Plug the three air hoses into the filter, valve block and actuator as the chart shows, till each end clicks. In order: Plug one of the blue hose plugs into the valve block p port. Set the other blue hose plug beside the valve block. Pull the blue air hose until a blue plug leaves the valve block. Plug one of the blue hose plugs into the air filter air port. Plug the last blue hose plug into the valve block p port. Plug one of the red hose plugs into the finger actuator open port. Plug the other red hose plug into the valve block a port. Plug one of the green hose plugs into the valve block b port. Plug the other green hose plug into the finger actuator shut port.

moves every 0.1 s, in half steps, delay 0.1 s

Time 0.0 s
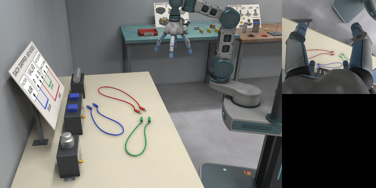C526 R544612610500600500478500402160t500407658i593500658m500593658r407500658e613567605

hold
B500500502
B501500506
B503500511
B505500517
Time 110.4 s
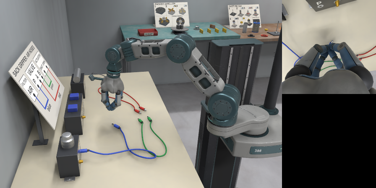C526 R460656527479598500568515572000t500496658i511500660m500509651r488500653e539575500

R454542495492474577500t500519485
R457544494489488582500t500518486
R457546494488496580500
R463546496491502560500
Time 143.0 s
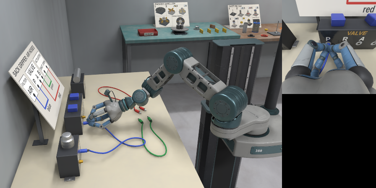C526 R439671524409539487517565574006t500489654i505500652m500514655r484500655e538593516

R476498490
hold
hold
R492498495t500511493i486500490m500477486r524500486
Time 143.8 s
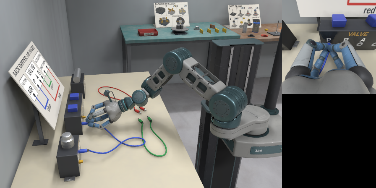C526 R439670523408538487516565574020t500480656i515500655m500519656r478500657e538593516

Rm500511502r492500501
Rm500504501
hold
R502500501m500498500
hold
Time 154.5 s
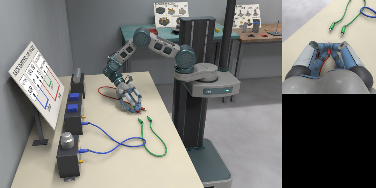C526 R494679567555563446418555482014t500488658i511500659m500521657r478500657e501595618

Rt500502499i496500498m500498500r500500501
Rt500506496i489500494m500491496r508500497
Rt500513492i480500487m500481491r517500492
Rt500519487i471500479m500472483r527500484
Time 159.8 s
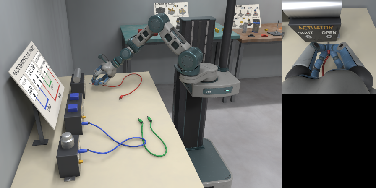C526 R427670637423563490535555576006t500491656i508500657m500517656r481500656e525578629

R472496499500502496500
R478496498
R479498496
R482500496
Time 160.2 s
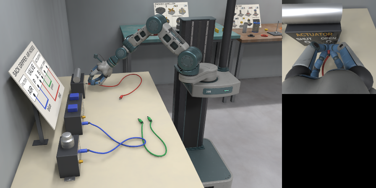C526 R422669637425565491537554576006t500491656i508500657m500517656r481500656e522579627

R480498497
R483498497
R483498497
hold
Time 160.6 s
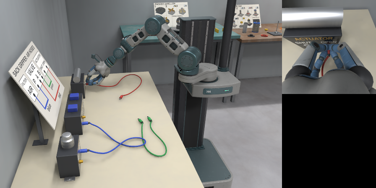C526 R418669637425566491538554576006t500491656i508500657m500517656r481500656e519581627

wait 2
R495498497t500516490i474500482m500476486r524500486
R497500498t500505495i488500491m500487493r514500493
R501500498t500491499i508500498m500501499r501500499
R504500498500500504500t500485501i516500500m500508501r495500501
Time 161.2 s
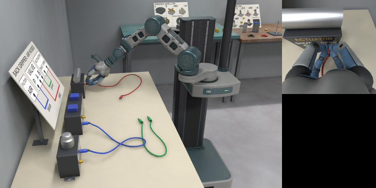C526 R418669637425565491538554576008t500490656i509500657m500517656r480500656e520581627

R512506500498498518500m500508501r495500501
R521510504495496535500t500501502i501500502m500499502r498500501
R525510506494496543500t500504501i497500501m500502501r499500501
R522508507494498543500t500505500
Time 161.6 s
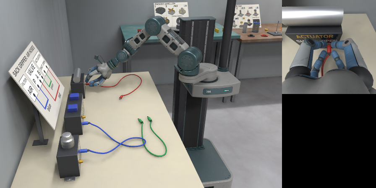C526 R421670637415552488526560575024t500480658i520500658m500523658r476500657e520585632

R514504504496498528500t500503499i496500498m500495498r505500499
R505502503t500508496i488500494m500484494r514500494
R499500502t500502500i499500500m500495500r505500500
R496500502m500502501r503500501
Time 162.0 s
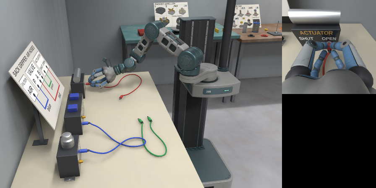C526 R423671637408537486516565574015t500485656i514500656m500520657r480500657e520590637

R491498499t500503499i496500498m500492496r508500497
R487498499t500513493i482500490m500480489r520500489
R483498497t500517490i474500484m500472484r527500483
R479496496t500513492i479500487m500475486r524500486
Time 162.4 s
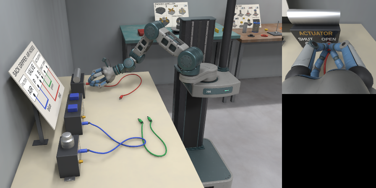C526 R422671637408538486516565574008t500490655i509500654m500517656r484500656e519590637

R477496495t500511494i483500489m500478488r520500488
R474496496t500507496i489500493m500484492r514500492
R479496496t500503499i495500497m500490496r509500496
Rt500501500i498500499m500493498r506500498
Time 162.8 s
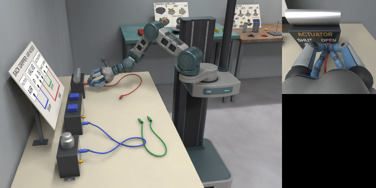C526 R420671637409538486516565574007t500490655i509500654m500516655r484500655e518590636

R489496498t500497500i502500500m500497499r502500499
R500496500t500490501i510500502m500504501r496500501
R503498499t500486502i515500503m500508502r491500502
R504500500t500488502i514500503m500509501r491500502
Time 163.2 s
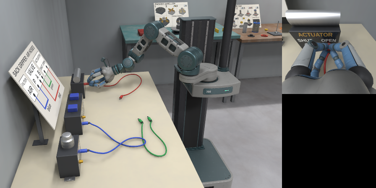C526 R421670637408538486516565574014t500486655i512500655m500519656r482500656e519590636

Rm500508501r492500501
Rm500503500r495500501
R502498501r498500500
Rr501500500
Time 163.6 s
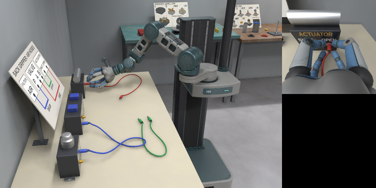C526 R421670637408537486515565574034t500474658i526500658m500527658r472500658e519590637

hold
R504492500
R509480501
R516464501
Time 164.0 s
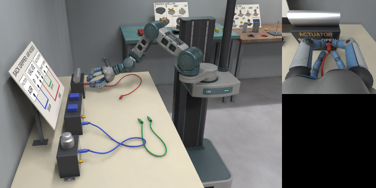C526 R422669637408537486515565574034t500474658i526500658m500527658r472500658e520588636

R525454501
R542458500499494497500
R559468497500482496500
R576476488503462492500
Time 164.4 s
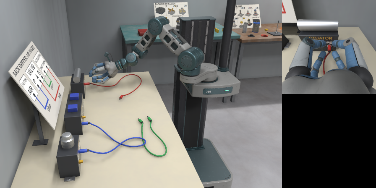C526 R429661637409538484514565575034t500474658i526500658m500527657r473500658e528581637

R588480477506444487500
R590486469508432484500
R587494467509426482500
R582502466511422483500
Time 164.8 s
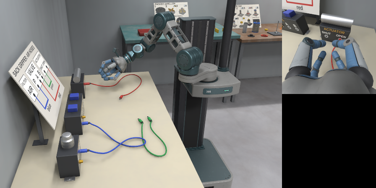C526 R448657631426548452489561578034t500474658i526500658m500527657r473500658e534577645

R580508463513422487500
R580518458515424488500
R577528456515430491500
R557538465511450493500
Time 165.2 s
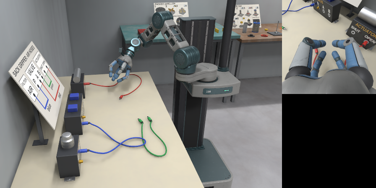C526 R466660622465559428454556569034t500474658i526500658m500527657r473500658e530579648

R534540479505472496500
R516526489502488497500
hold
R501500498
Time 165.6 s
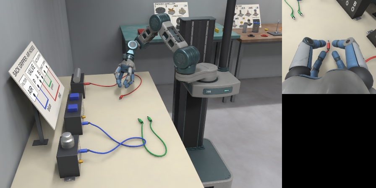C526 R472666618480563425443555561034t500474658i526500658m500527657r473500658e527581648

hold
hold
R500500500
R498504492
R494512480503500499500
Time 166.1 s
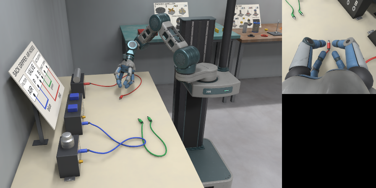C526 R472666618480563425443555561034t500474658i526500658m500527657r473500658e527581648

R491524466506500499500
R490536459510500499500
R492540464510500499500
R495536478
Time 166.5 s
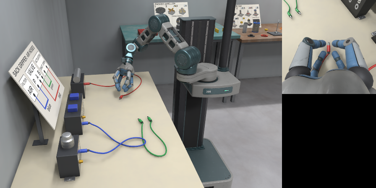C526 R471672611481567428443552564034t500474658i526500658m500527657r473500658e525582642

R498528492
R498518499
R500512500t500505500i494500500m500495500r506500500
R500510500501500498500
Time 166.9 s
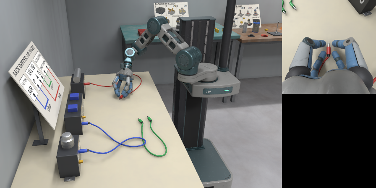C526 R470678609481568429444552564034t500474658i526500658m500527657r473500658e524585642

R500508500t500505500i494500500m500495500r505500500
R500504500t500505500i494500499m500496500
Rt500505500i494500499m500502500r499500500
Rt500505500i494500500m500502500
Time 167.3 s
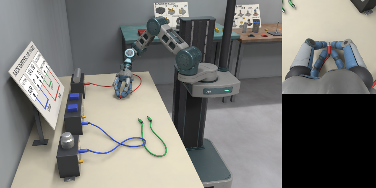C526 R470679609481568429444552565021t500481658i519500658m500521657r479500657e524585642

Rt500505500i495500500
Rt500505500i495500500
Rt500505500i495500500
Rt500506500i495500500
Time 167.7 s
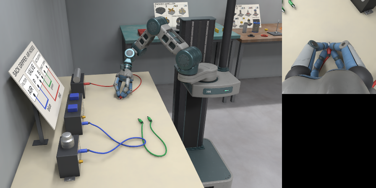C526 R470679609481568429444552565016t500487658i513500658m500522657r479500657e524585642

Rt500506500i495500500
Rt500503499i498500499m500501500r500500501
Rt500506496i491500495m500493498r507500497
Rt500512491i481500487m500483492r517500491
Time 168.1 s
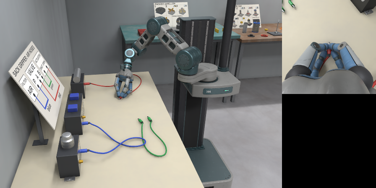C526 R470679609481568429444552565013t500490659i511500659m500522657r479500657e524585642

Rt500519487i472500480m500474485r526500484
Ri472500480m500474485r527500484
Rm500475485
Rm500475485
